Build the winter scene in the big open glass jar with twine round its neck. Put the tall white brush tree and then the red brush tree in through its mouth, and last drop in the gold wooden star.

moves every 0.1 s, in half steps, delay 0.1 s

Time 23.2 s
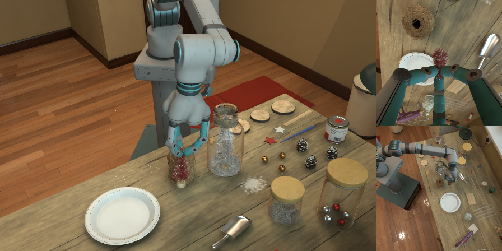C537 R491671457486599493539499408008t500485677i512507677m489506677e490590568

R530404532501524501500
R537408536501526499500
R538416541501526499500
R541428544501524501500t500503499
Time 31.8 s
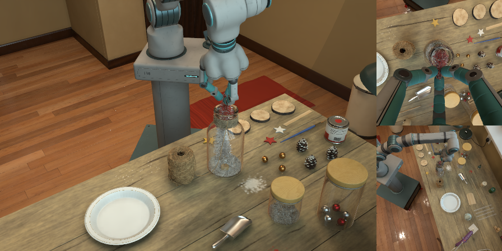C537 R521653484505597526599499483008t500486677i512507678m489506678e496590571

hold
hold
hold
hold
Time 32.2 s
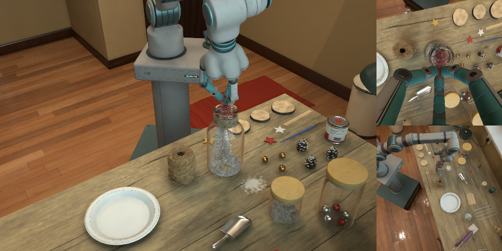C537 R521653484505597526599499483008t500486677i512507678m489506678e496590571

hold
hold
Rm503499498
hold
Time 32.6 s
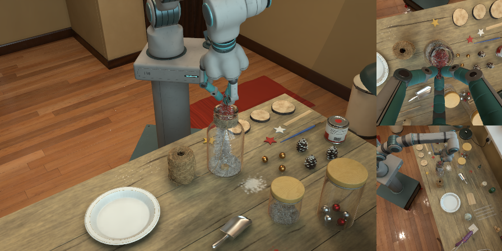C537 R521653484505597526599499483008t500486677i512507678m489506678e496590571

hold
hold
hold
hold
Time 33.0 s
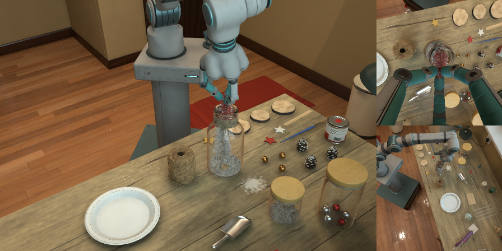C537 R521653484505597526599499483008t500486677i512507678m489507677e496590571

hold
hold
hold
hold
hold
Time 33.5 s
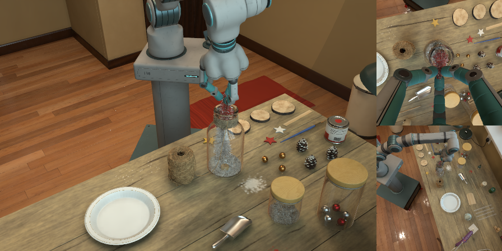C537 R521653484505597526599499483008t500486677i512507678m489507677e496590571

hold
R504500502499486499500
R507500502499472499500
R510498502499466499500
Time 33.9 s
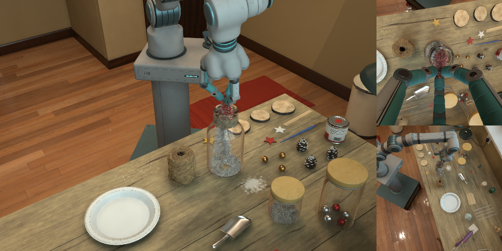C537 R521653484503597525600498494008t500486677i512507678m489507677e497590571

R508498503499466499500
R507498502499468499500
R507500502499468499500
R508500503499468499500
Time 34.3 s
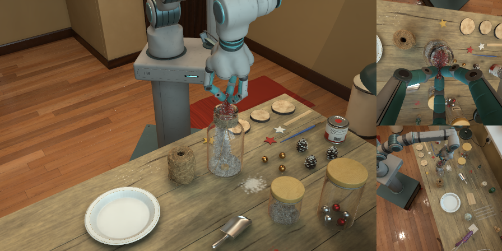C537 R523653484498597525598497519008t500486677i512507678m489507677e499591571

R508500503499468499500
R507500502500468500500
R507498502500468500500
R508498503501468499500
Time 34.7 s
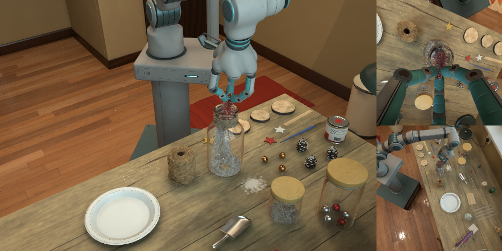C537 R525653485493597523590497543008t500486677i512507678m489507677e501591572

R507500504501468499500
R506502503500468500500
R506500503499468499500
R507498504500468497500
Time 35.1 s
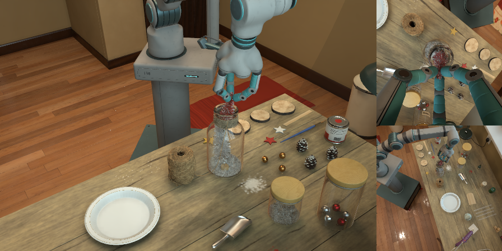C537 R526653486488597521577495564008t500486677i512507678m489507677e503590573

R507496504501468499500
R507500504500468500500
R505500506500468500500
R505500506500468500500
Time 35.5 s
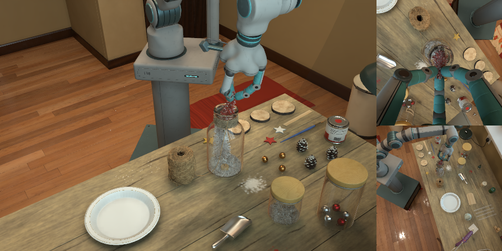C537 R527653486485597519561494579008t500486677i512507678m489507677e504589574

R505500506501468499500m502499499
R504500507501468499500
R504498507499468499500
R503500511496468496500
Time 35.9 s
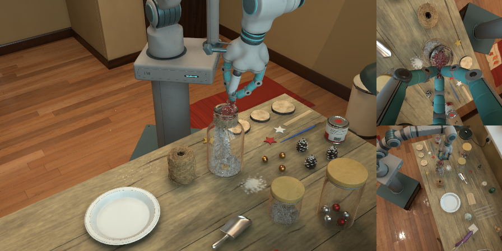C537 R528653488481597515539493592008t500486677i512507678m489507677e505587577

R501504516492472494500e483450541
R500502511493484496500
hold
hold
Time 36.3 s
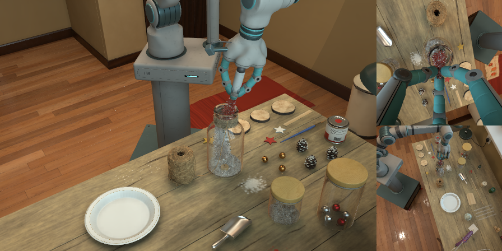C537 R528653490482598508523496597008t500486677i512507678m489507677e502579584

hold
hold
hold
hold
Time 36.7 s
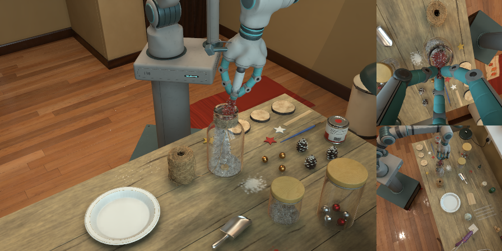C537 R528653490483598508523496597008t500486677i512507678m489507677e502579584

hold
hold
hold
hold
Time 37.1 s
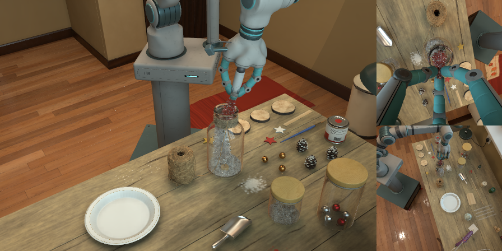C537 R528653490483598508523496597008t500486677i512507678m489507677e502579584

hold
hold
hold
hold
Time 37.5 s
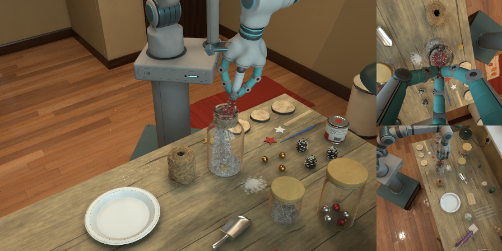C537 R528653490483598508523496597008t500486677i512507678m489507677e502579584

hold
hold
hold
hold
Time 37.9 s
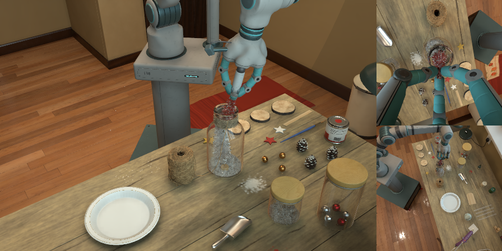C537 R528653490483598508523496597008t500486677i512507678m489507677e502579584

hold
hold
Ri496498498m502498499
hold
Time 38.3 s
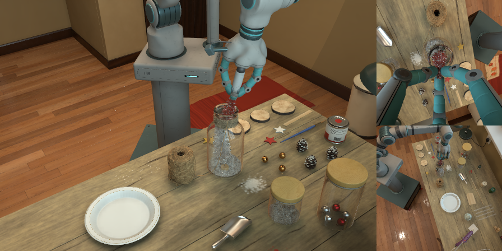C537 R528653490483598508523496597008t500486677i512507678m489507677e502579584

hold
hold
hold
hold
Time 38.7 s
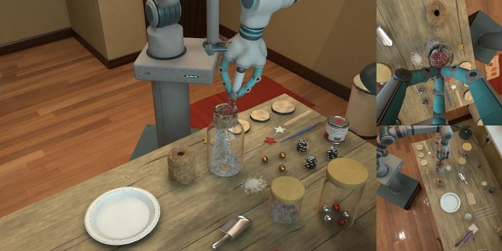C537 R528653490483598508523496597008t500486677i512508678m489507677e502579584

hold
hold
hold
hold
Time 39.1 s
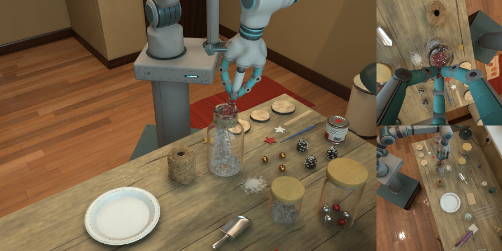C537 R528653490483598508523496597008t500486677i512508678m489507677e502579584

hold
hold
hold
hold
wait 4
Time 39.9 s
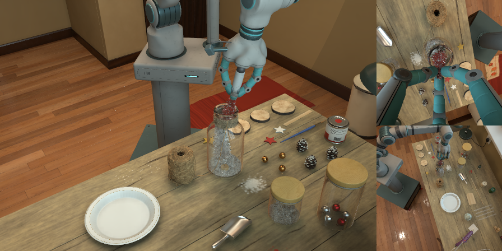C537 R528653490483598508523496597008t500486677i512508678m489507677e502579584

hold
hold
hold
hold
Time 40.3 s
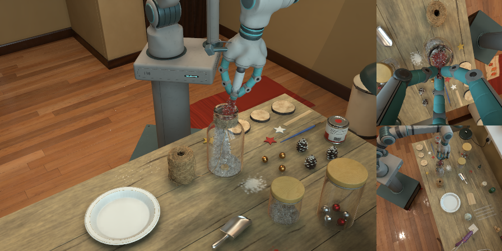C537 R528653490483598508523496597008t500486677i512508678m489507677e502579584

hold
hold
hold
hold
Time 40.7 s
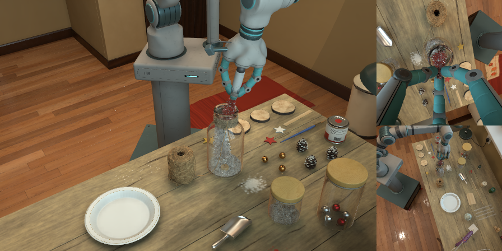C537 R528653490483598508523496597008t500486677i512508678m489507677e502579584

hold
hold
hold
hold
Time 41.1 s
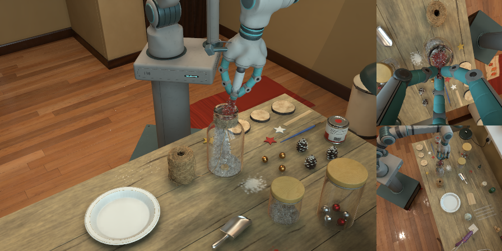C537 R528653490483598508523496597008t500486677i512508678m489507677e502579584

hold
hold
hold
hold
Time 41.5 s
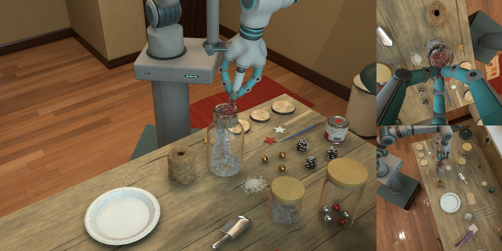C537 R528653490483598508523496597008t500486677i512508678m489507677e502579584

hold
hold
hold
hold
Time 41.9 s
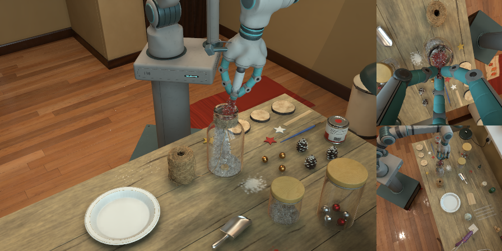C537 R528653490483598508523496597008t500486677i512508678m489507677e502579584

hold
hold
hold
hold
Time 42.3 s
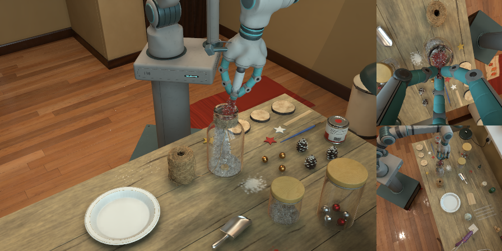C537 R528653490483598508523496597008t500486677i512508678m489507677e502579584

hold
hold
Rm503499499
hold
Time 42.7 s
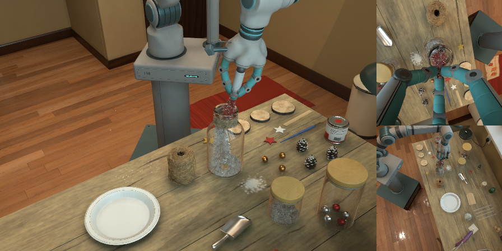C537 R528653490483598508523496597008t500486677i512508678m489507677e502579584

hold
hold
hold
hold
